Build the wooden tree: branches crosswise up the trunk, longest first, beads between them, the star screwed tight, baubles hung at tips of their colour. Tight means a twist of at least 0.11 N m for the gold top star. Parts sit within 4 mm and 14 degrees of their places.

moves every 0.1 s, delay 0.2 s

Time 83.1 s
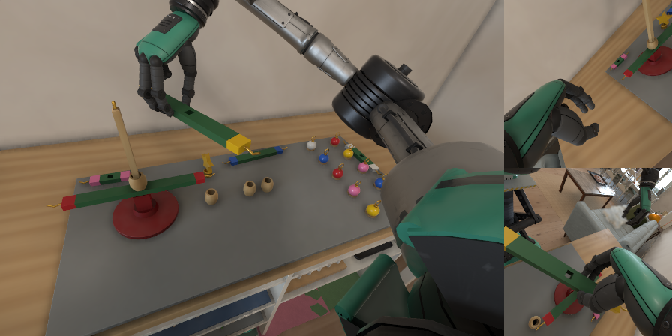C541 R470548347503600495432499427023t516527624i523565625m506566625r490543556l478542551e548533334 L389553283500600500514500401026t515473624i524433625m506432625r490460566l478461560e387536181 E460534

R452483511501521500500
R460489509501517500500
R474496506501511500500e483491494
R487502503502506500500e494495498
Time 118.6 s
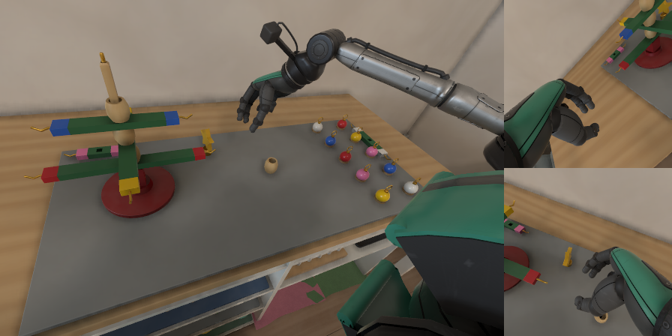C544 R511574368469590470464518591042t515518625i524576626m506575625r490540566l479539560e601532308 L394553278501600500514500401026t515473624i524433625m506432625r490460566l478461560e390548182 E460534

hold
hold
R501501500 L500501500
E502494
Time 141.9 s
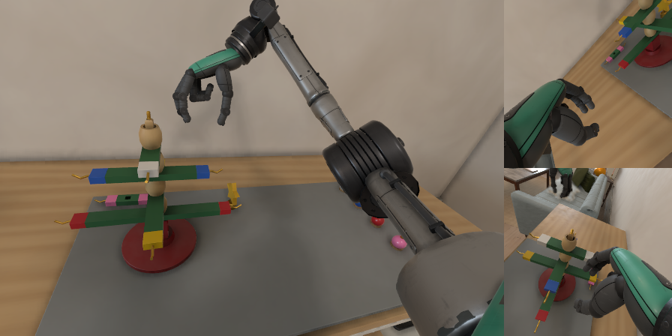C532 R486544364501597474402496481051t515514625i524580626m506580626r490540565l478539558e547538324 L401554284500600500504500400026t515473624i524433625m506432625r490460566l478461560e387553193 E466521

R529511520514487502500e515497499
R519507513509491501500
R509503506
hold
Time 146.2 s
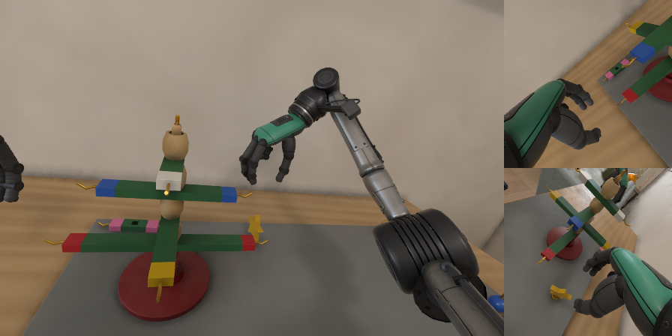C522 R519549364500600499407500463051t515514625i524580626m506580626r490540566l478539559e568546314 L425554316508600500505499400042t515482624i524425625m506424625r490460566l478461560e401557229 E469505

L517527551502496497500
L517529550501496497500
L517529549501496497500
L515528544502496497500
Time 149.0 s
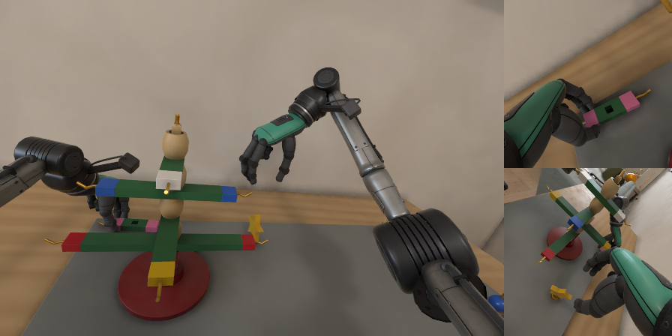C522 R519549364500600499407500463051t515514625i524580626m506580626r490540566l478539559e568546314 L440590361519598503517500402025t515476624i523436625m506435626r490460566l478461560e429557252 E469505

Lt501484496i499508498m499507498r500500497l501500497
L500499500r500500497
L500494500r500500497l500500498
L499486500t501487497i499507498m500506498r500500497l500500498
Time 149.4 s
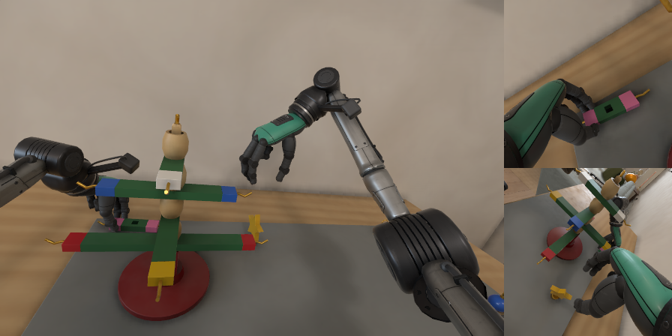C522 R519549364500600499407500463051t515514625i524580626m506580626r490540566l478539559e568546314 L440590361519598503517500402023t515474624i524436625m506435625r490460562l479461556e429558252 E469505

L498473497t501489497i499506498m500505498l500500498
L494463492r500499497l500499498
L487457483l500499498
L480457474t501488497
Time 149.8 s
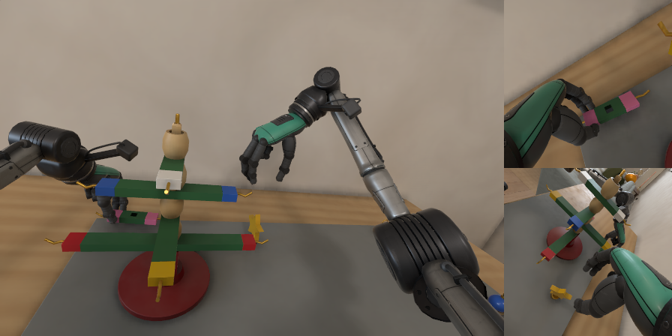C522 R519549364500600499407500463051t515514625i524580626m506580626r490540566l478539559e568545314 L439582360519598503517500402024t515474624i523436625m506435625r490460558l479461553e429555252 E469505

L474457468r499499499l500499499e470492483
L472457465499499499500t501486496i499507498m500506498
L472456464t501484496i499508498r500498499l500499499
L472457464m500507498
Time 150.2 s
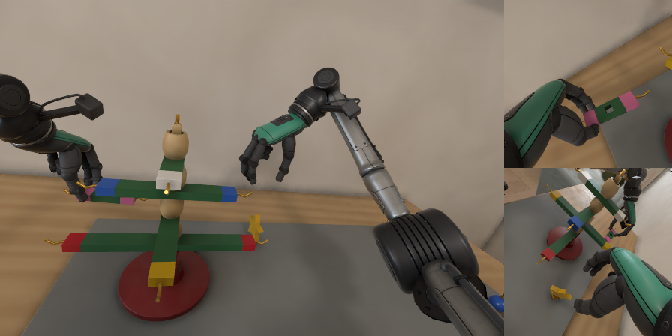C522 R519549364500600499407500463051t515514625i524580626m506580626r490540566l478539559e568546314 L430564349519598504518500402024t515474624i523436625m506435625r490458556l478459551e419552247 E469505

L471456465500500500500
L471457465
L471456464
L474457465499499500500
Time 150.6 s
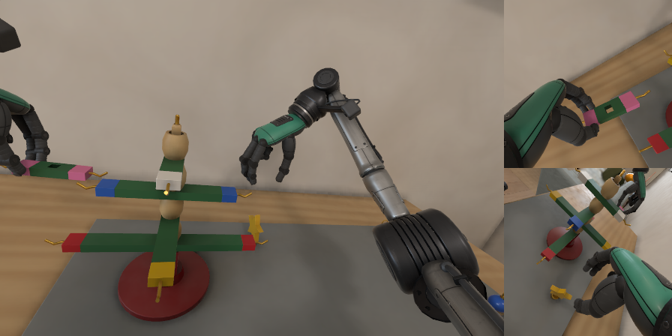C522 R519549364500600499407500463051t515514625i524580626m506580626r490540566l478539559e568546314 L418546334519598504519500402023t515473624i523436625m507435626r490457556l478458551e408548239 E469505

L485460471
L501464480500500500500
L524470492500500500500e504482504
L544475502500499500500t501489497i500506498m499505498
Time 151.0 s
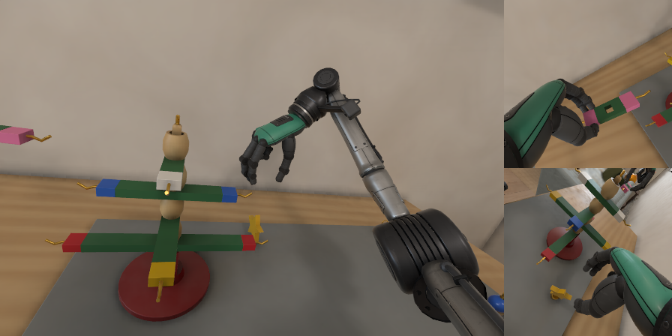C522 R519549364500600499407500463051t515514625i524580626m506580626r490540566l478539559e568546314 L409529320519598504520500402023t515473624i523436625m507435626r490457556l478458551e403540234 E469505

L555478507
L557479509t501487497i499507498m499506498
L558479509t502485497e524479517
L558479509t502487497e521469510
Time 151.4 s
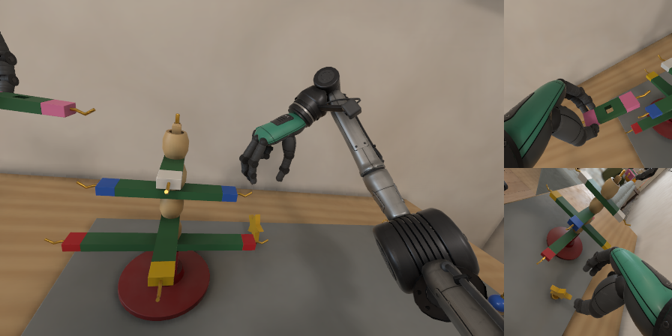C522 R519549364500600499407500463051t515514625i524580626m506580626r490540566l478539559e568545314 L428518321519598504521500402024t515474624i524436625m506435625r490457556l478458551e407533238 E469505

L558478509501499500500t501489497m500505498e520461504
L556480509t501488497e522460502
L551484508t501486497m500506498e525468503
L543489506t501484496i499508498e525482507
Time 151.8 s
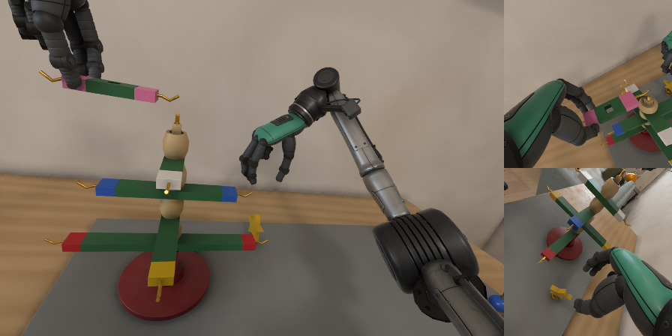C522 R519549364501600499407500463051t515514625i524580626m506580626r490540566l478539559e568546314 L453509325518598505522501402024t515474624i524436625m506435625r490457556l478458551e417520243 E469505

L527496504501499499500t501486496i499507498
L513502502t501489497m500505498
L504502501
Li499506498
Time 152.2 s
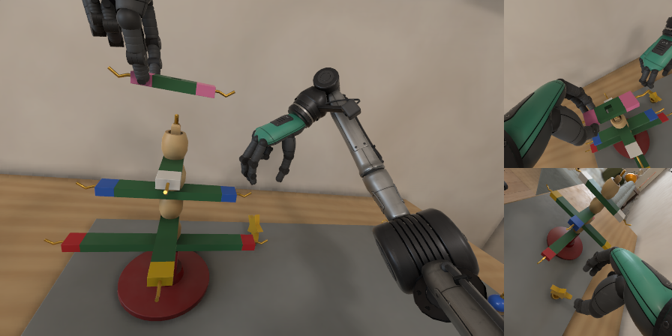C522 R519549364500600499407500463051t515514625i524580626m506580626r490540566l478539559e568546314 L468506328519598505523501403023t515474624i524436625m506435626r490457556l478458551e427511246 E469505

Lm500504499
hold
L500500500
L499504500
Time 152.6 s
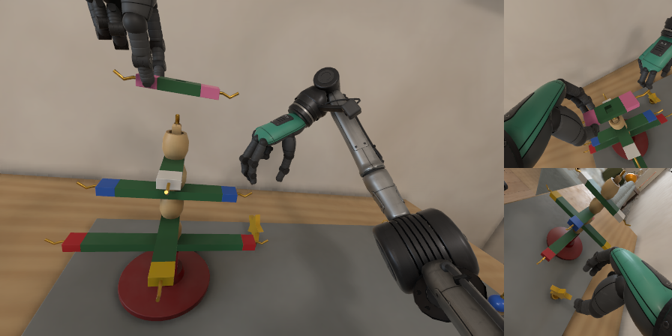C522 R519549364500600499407500463051t515514625i524580626m506580626r490540566l478539559e568546314 L469506328519598506523501403024t515474624i523436625m507435626r490457556l478458551e427512246 E469505

L499509500500500499500
L499514500
L499517500500500499500
L500517500
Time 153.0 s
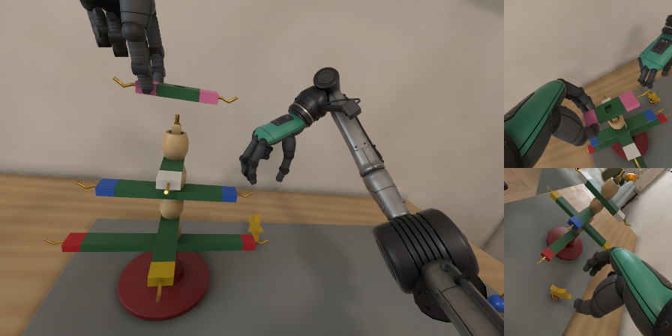C522 R519549364500600499407500463051t515514625i524580626m506580626r490540566l478539559e568546314 L469509328520598506523501403024t515474624i523436625m507435626r490457556l478458551e426513246 E469505

L500515500
L500514499
L500513499
L500510500
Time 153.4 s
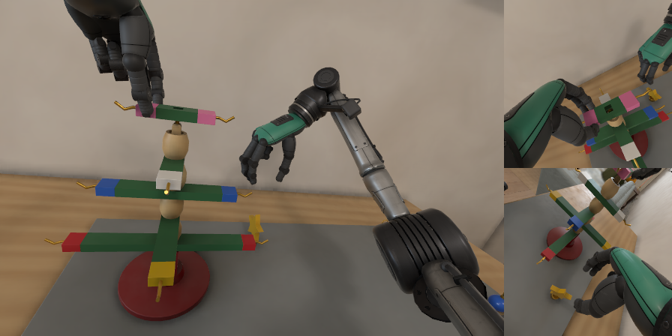C522 R519549364500600499407500463051t515514625i524580626m506580626r490540566l478539559e568546314 L469516328520598506523501403024t515474624i523436625m507435626r490457556l478458551e423518246 E469505

L500506500
L500503500
hold
L500500499
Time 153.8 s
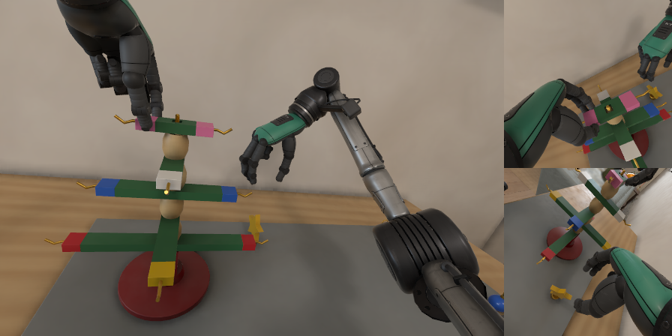C522 R519549364500600499407500463051t515514625i524580626m506580626r490540566l478539559e568546314 L468520328520598506523501403024t515474624i523436625m507435626r490457556l478458551e421521246 E469505

hold
Lt501491498i500505499m499504499
Lt500497500i500502500m500501500
Lt500501500i500499500m500499500
Lt500501500m500499500
R500501500t500503500i500497500m500496500 L500499500t500502500i500498500m500498500
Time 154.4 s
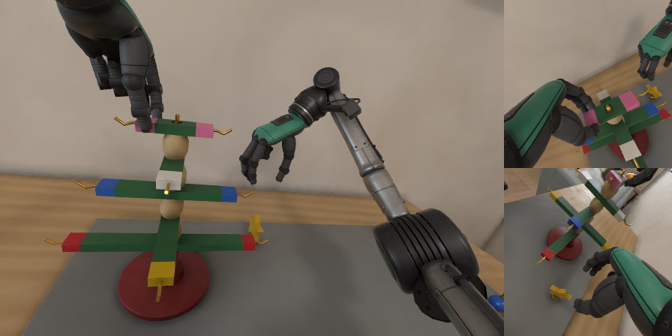C522 R519549364500600499407500463051t515514625i524580626m506580626r490540566l478539559e568546314 L468521328520598506523501403025t515474624i524435625m506435626r490457556l478458551e421522246 E469505

R500505499t500509500i500491500m500491500 L498496499t500502500i500497500m500497500
R500511499t500502499i500498499m500498499e508505498 L494491498t500505500i500494500m500493500r500501501l500501501
R500521499t500507499i500496499m500497499r500500499l501501499e515506496 L489484497t500505500i500492500m500492499r500501502
R500530499t500503500i500495500m500495500r500500501l501500501e519508495 L486477496r500502506l500501504
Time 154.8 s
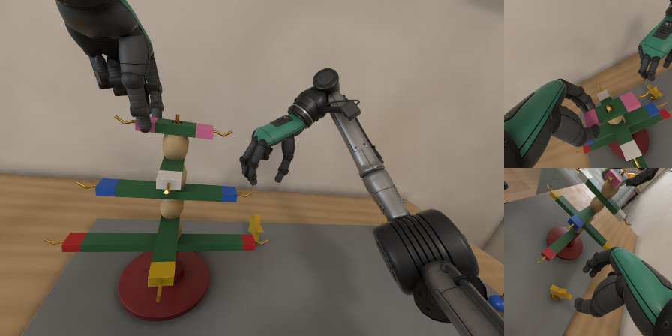C522 R519550364500600499407500463043t515517625i524576626m506575626r490540566l478539559e568546314 L468520328520598506523501403029t515477624i524433625m506432626r490457556l478458551e421521246 E469505

R499534498i500496500m500495500r500500501e517512494 L488469496r500501504
R499532498t500503500i500496500m500496500l500500501 L491467497l501501506
R500523499i500498500r500500499 L496471498r500502503
R501515500t500506499i499496499m500497499r500500497l500500498 L499480499r500502503l501501504
